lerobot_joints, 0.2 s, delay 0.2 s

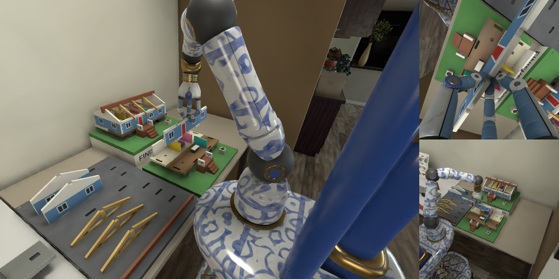R joints -25 28 -69 104 32 72 -55, 428 -178 230, 0 9 -100, 100 1 0, 2, tips 0 -13 146, 4 4 146, -6 4 144. Torso joints 537. Base. Camera 27 415 558, 38 -77 -51, -88 -48 7
{"j1.pos": -24.6, "j2.pos": 28.3, "j3.pos": -69.3, "j4.pos": 104.0, "j5.pos": 31.7, "j6.pos": 72.2, "j7.pos": -55.3, "grip.pos": 1, "thumb_x.pos": 0.0, "thumb_y.pos": -12.9, "thumb_z.pos": 145.7, "index_x.pos": 4.2, "index_y.pos": 4.4, "index_z.pos": 145.5, "middle_x.pos": -6.2, "middle_y.pos": 4.3, "middle_z.pos": 143.9, "t1.pos": 537.2, "forward.pos": 0.0, "left.pos": 0.0, "turn_left.pos": 0.0}

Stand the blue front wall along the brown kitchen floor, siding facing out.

{"j1.pos": -14.2, "j2.pos": 30.8, "j3.pos": -66.8, "j4.pos": 109.9, "j5.pos": 32.6, "j6.pos": 66.4, "j7.pos": -66.9, "grip.pos": 19, "thumb_x.pos": 0.0, "thumb_y.pos": 12.7, "thumb_z.pos": 128.9, "index_x.pos": -24.2, "index_y.pos": -13.9, "index_z.pos": 117.5, "middle_x.pos": 20.5, "middle_y.pos": -11.5, "middle_z.pos": 119.9, "t1.pos": 536.6, "forward.pos": 0.0, "left.pos": 0.0, "turn_left.pos": 0.0}
